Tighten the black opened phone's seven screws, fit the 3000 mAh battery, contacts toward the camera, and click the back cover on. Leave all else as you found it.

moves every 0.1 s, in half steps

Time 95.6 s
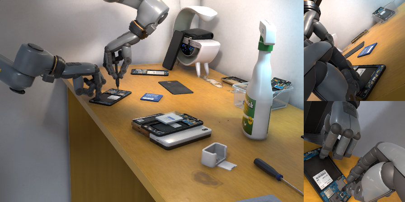C519 R474578537500600500400500504000t517538623i524554624m506555624r486543556e461502467 L461590522542588522422547458000t523456581i523460620m506456575r487460567e341535530

hold
hold
Li500504497
hold
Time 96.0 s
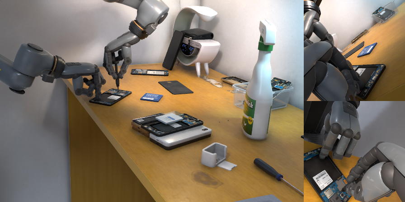C519 R474578537500600500400500504000t517538623i524554624m506555624r486543556e461502467 L461590521542588522422547458000t523457581i523460620m506456575r487460567e341535530

Li500504498
hold
hold
hold
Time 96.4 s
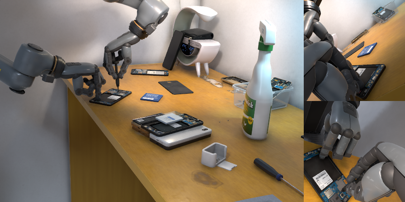C519 R474578537500600500400500504000t517538623i524554624m506555624r486543556e461502467 L461590521542588522422547458000t523456581i523460621m506456575r487460567e341535530

R502506500500528500500
R501506502500560500500
R502506500500584502500 Li500503498
R504508501500598502500
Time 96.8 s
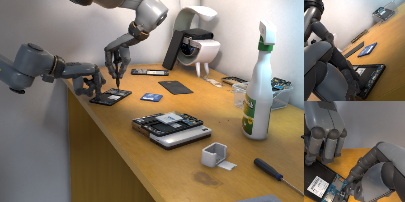C519 R474578538500600500412500548000t517538623i524554624m506555624r486543556e462505456 L461590522542588522422547458000t523456581i523460621m506456575r487460567e341535530

R506508501500606500500
R504506501502602500500
R502506500503564503500e488512439
R501506502501524502500
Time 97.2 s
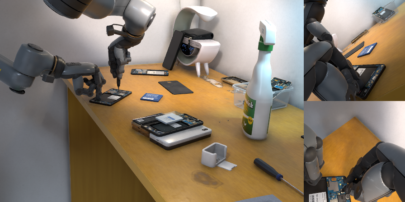C519 R474578538500600500452500588000t517538623i524554624m506556624r486543556e459509438 L461590521542588522422548458000t523456581i523459621m506456575r487460567e341535530

hold
Li500504498
hold
R500506498
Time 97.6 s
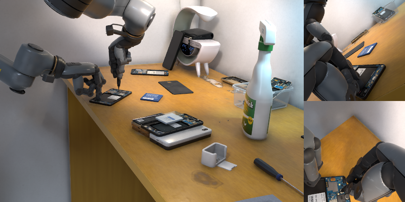C519 R474578538500600500453500588000t517538623i524554624m506556624r486543556e460509438 L461590522542588522422547458000t523456581i523460620m506456575r487460567e341535530

Li500504498
Li500505498
hold
R502506500500500500500 Li500505497
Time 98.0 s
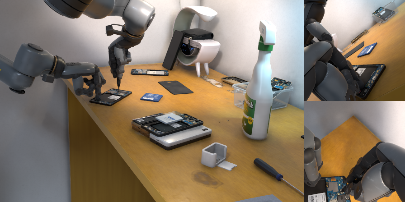C519 R474578538500600500453500588000t517538623i524554624m506556624r486543556e460509438 L461590521542588522422547458000t523456581i523460621m506456575r487460567e341535530

hold
Li500504497
Li500504498
R500506498500510500500
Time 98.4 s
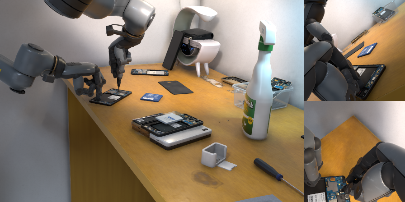C519 R474578539500600500454500589000t517538623i524554624m506556624r486543556e460509438 L461590522542588522423547458000t523456581i523460620m506456575r487460567e341535530

R502506499500538500500 Li500504498
R504508501500566500500 Li500504498
R504508501500586502500
R504508501500598502500e426566474
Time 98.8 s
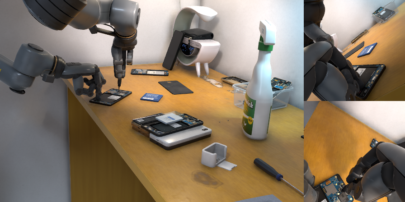C519 R475578539500600500502500600000t517538623i524554624m506556624r486543556e454514431 L461590521542588522422547458000t523456581i523460620m506456575r487460567e341535530

R504508501500604500500e402580495
R504506501500594498500 Li500505497
R504506499500556498500
hold
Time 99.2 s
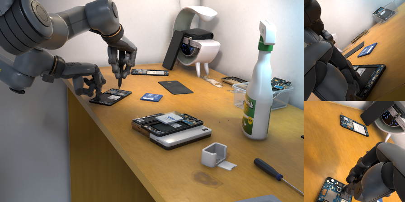C519 R475578539500600500552500585000t517538623i524554624m506556624r486543556e438527432 L461590522542588522423548458000t523456581i523460620m506456575r487460567e341535530

R504506499500504500500
hold
hold
R500506500
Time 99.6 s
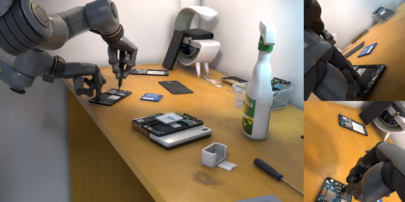C519 R475578539500600500553500585000t517538623i524554624m506556624r486543556e438527432 L461590522542588522423547458000t523456581i523460620m506456575r487460567e341535530

Li500505497
hold
hold
Li500505497
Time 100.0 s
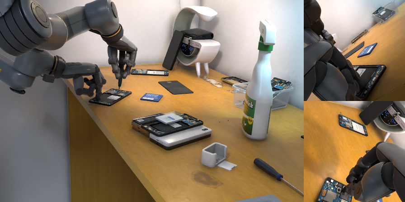C519 R475578539500600500553500585000t517538623i524554624m506556624r486543556e437527432 L461590522542588522423547458000t523456581i523461619m506456575r487460567e341535530

Li500506497
hold
hold
R502496499
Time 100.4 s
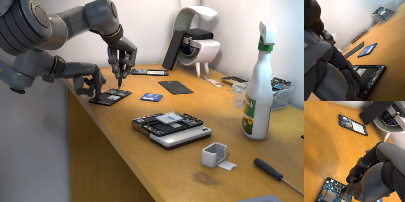C519 R475578539500600500553500585000t517538623i524554624m506556624r486543556e437527432 L461590522542588522423547458000t523456581i523461620m506456575r487460567e341535530

R502486499
R502486500500482500500t501520491m500485492
R501492502500458500500t500514494i500494497m500488494
R501498502500428500500t500516494i500493497
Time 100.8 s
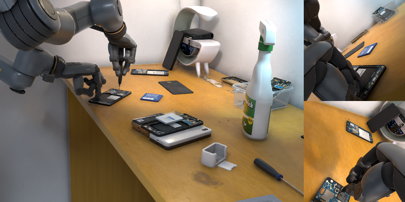C519 R475575539500600500540500592000t517538623i524553624m506555624r486543556e442524431 L461590522542588522422547458000t523456581i523462619m506456575r487460567e341535530

R500500500500406500500t501519492i500492496m500487493 Li500504498
R502500499500396500500t502523490i499490496m500485492e588422517
R502498499500392500500
R502496500500390502500
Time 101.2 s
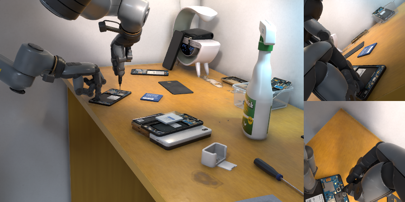C519 R475576538501600500459501591000t517538622i524553624m506556624r486543556e459510434 L461590521542588522422547458000t523456581i523462620m506456575r487460567e341535530

R500496500500388502500
R498496501501414502500 Li500503498
R498498501501458502500
hold
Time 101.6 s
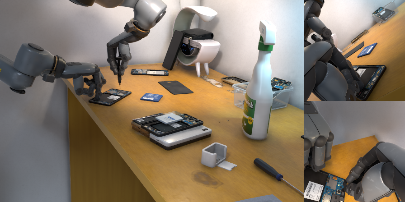C519 R475575538500600501421500561000t517538622i524553624m506556624r486543556e463505447 L461590522542588521422547458000t523456581i523462619m506456575r487460567e341535530

R500500500t501519493i500492497m500487493
Rt501515495i500495498m500489494
hold
hold
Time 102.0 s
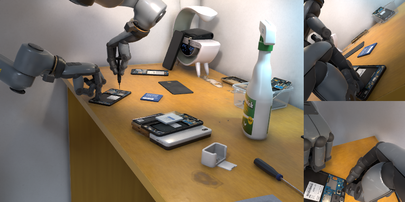C519 R475575538500600501421500562001t516537623i524554624m506556624r486543556e463504448 L461590522542588522422547458000t523456581i523462619m506456575r487460567e341535530

hold
hold
hold
hold
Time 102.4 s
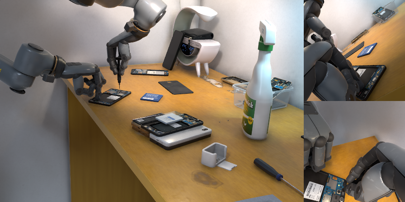C519 R475575538500600501421500562001t516537623i524554624m506556624r486543556e463505448 L461590521542588522422547458000t523456581i523462619m506456575r487460567e341535530

hold
hold
hold
R502502499498454500500
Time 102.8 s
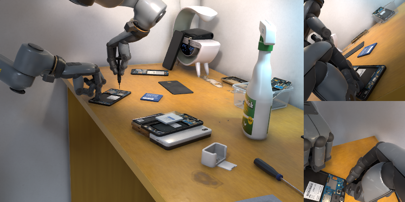C519 R475575538500600500419500559001t516538623i524554624m506556624r486543556e463505448 L461590521542588522422547458000t523456581i523462619m506456575r487460567e341535530

R501504496498406500500
R502502500500386500500t501517493i500494497m500488494
R502502499498386500500t502519492i500492497m500487493
R503500497498386500500t502522491i500491497m500486493 Li500503499
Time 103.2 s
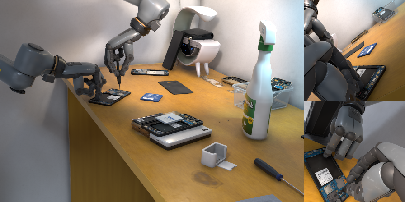C519 R475576537500600500402500482000t517538623i524554624m506556624r486543556e461499470 L461590521542588522422547458000t523456581i523462619m506456575r487460567e341535530

R503500497499386498500t502523490i499490496m500485492
R504502499499384498500
R506502499498392500500
R506502499498432500500 Li500503498
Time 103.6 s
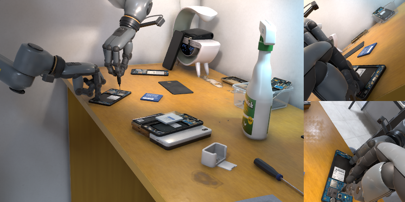C519 R475576537499600500443500418000t517538623i524553624m506556625r486543556e454496485 L461590521542588521422547458000t523457581i523461620m506456575r487460567e341535530

Li500503498
R502502500498496500500 Li500502499
Rt501516494i500494498m500488494 Li500502499
Rt501515495i500495498
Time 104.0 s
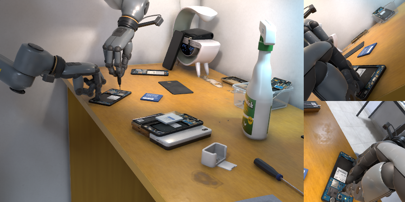C519 R476576537500600500447499415000t517538623i524554624m506556625r486543556e454496486 L461590521542588522422547458000t523456581i523461620m506456575r487460567e341535530

R502500500
Rt501515494 Li500502499
hold
hold
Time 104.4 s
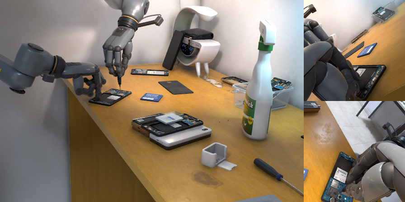C519 R476576537500600499447499415001t517538623i524554624m506556625r486543556e454496486 L461590521542588522422547458000t523456581i523461620m506456575r487460567e341535530

hold
hold
hold
hold
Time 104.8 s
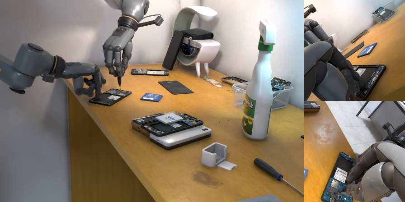C519 R476576537500600499447499415001t517538623i524554624m506556625r486543556e454496486 L461590521542588522422547458000t523456581i523461620m506456575r487460567e341535530

R498504500 Li500501499
R495506497
R495508497
R498508500 Li500502499
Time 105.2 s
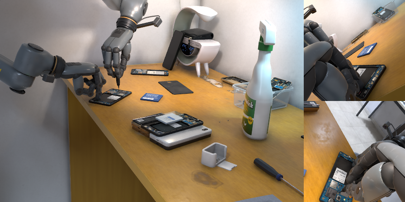C519 R475576536500600499447500415001t517538623i524554624m506556625r486543556e454496485 L461590521542588522422547458000t524456581i523460620m506456575r487460567e341535530

R498508500
R500506500e502494499 Li500503499
R500506500
Li500503498
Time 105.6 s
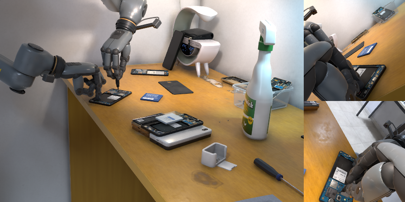C519 R474578536500600499447500415000t517538623i524554624m506556625r486543556e454496485 L461590521542588522422547458000t523456581i523461620m506456575r487460567e341535530

hold
Rt502515494
Li500504498
R502502500t502518493i500493497m500487493
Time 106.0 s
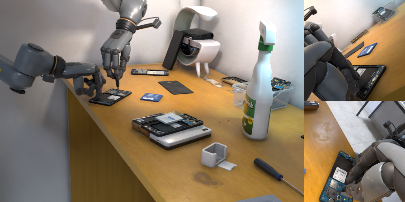C519 R474578536500600499447499415000t517538623i524554624m506555624r486543556e454496485 L461590522542588522422547458000t524456581i523461619m506456575r487460567e341535530

Rt501515495i500495498m500489494 Li500504498
Li500505498
hold
hold
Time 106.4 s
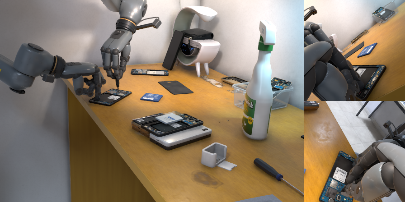C519 R474578536500600499447499415001t517537623i524554624m506555624r486543556e454496485 L461590521542588522422547458000t523456581i523461620m506456575r487460567e341535530

hold
Li500504498
R502500500
R502496500 Li500503498
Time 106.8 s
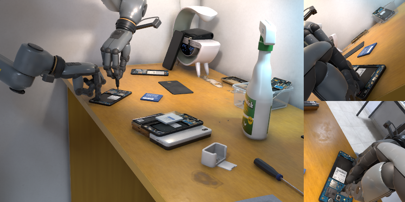C519 R474577536500600499447500415001t517537623i524554624m506555624r486543556e454496485 L461590521542588522422547458000t523457581i523461620m506456575r487460567e341535530

R502494500
R502496500 Li500503498
R502500500
R502504500 Li500502499
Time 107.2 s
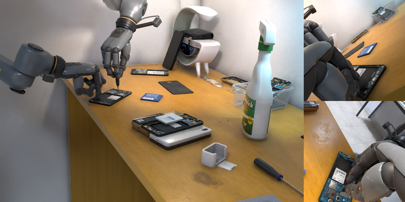C519 R474577536500600499447499415001t517537623i524554624m506555624r486543556e455496485 L461590522542588522422547458000t523456581i523461620m506456575r487460567e341535530

R502506500
R502506500
R502506500 Li500503499
hold
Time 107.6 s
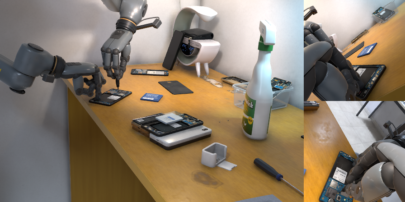C519 R474578536500600499447499415001t517537623i524554624m506555624r486543556e454496485 L461590521542588522422547458000t523456581i523461620m506456575r487460567e341535530

hold
Li500503498
Li500503498
Li500502498
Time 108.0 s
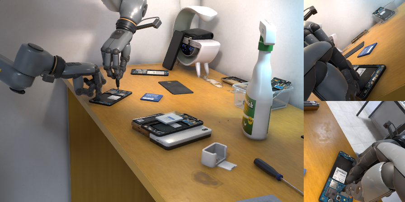C519 R474578536500600499447499415001t517537623i524554624m506555624r486543556e454496485 L461590521542588522422547458000t523456581i523460620m506456575r487460567e341535530

Li500502499
hold
Li500503499
hold
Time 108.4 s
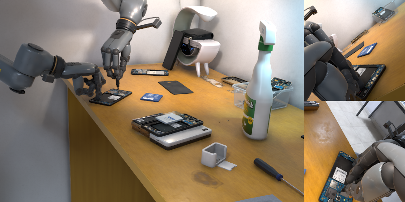C519 R474578536500600499447500415001t517537623i524554624m506555624r486543556e454496485 L461590521542588522422547458000t523456581i523460620m506456575r487460567e341535530

hold
hold
R502498500
R502494500
